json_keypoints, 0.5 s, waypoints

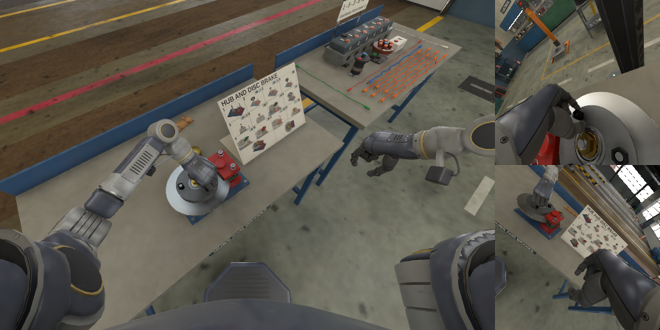R 381 -311 311, 0 0 -100, 71 71 0, 16, tips 15 25 124, 15 69 125, 6 44 74, -10 40 66, -22 39 59. L 408 147 134, 0 0 -100, 51 86 0, 12, tips 14 -29 125, 15 -68 126, 7 -44 74, -10 -40 66, -21 -39 60. Base. Head 0 57. Camera 104 -2 756, 54 0 -84, 0 -100 0
{"right": {"points": [380.9, -310.5, 431.2, 367.8, -323.4, 311.3, 393.5, -297.7, 311.2], "thumb": [14.6, 24.7, 124.0], "index": [15.3, 68.6, 125.4], "middle": [6.4, 43.6, 74.2], "ring": [-9.8, 40.4, 65.7], "little": [-21.7, 38.9, 59.4]}, "left": {"points": [407.4, 147.1, 254.0, 415.9, 160.4, 134.0, 399.7, 133.2, 134.0], "thumb": [13.9, -29.3, 124.6], "index": [14.7, -68.4, 126.0], "middle": [6.6, -43.6, 73.7], "ring": [-9.8, -40.4, 66.1], "little": [-21.4, -38.8, 59.5]}, "base": [0.0, 0.0, 0.000], "head": [0.002, 0.999]}

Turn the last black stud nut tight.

{"right": {"points": [380.8, -309.6, 431.5, 367.5, -322.9, 311.6, 393.2, -297.2, 311.4], "thumb": [14.7, 24.6, 124.0], "index": [15.4, 69.3, 125.2], "middle": [6.3, 43.7, 74.4], "ring": [-9.9, 40.1, 65.4], "little": [-21.0, 39.6, 58.6]}, "left": {"points": [426.6, 128.4, 253.6, 434.7, 141.6, 133.7, 418.9, 115.2, 133.6], "thumb": [14.8, -28.5, 124.0], "index": [15.4, -65.2, 125.5], "middle": [6.5, -43.4, 72.2], "ring": [-9.9, -39.6, 65.6], "little": [-21.2, -38.8, 59.5]}, "base": [0.3, 0.0, 0.000]}
